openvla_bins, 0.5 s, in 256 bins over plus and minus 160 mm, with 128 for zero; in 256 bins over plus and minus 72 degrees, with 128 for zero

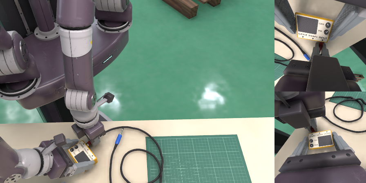R -167 186 768, 57 7 82, 63 60 -49, 79. L -137 150 815, 1 61 80, -63 -61 47, 12. Base. Camera 749, 0 -63 -78

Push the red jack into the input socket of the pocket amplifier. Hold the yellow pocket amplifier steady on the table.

128 128 128 128 128 128 189 126 129 127 128 128 128 1 128 128 128
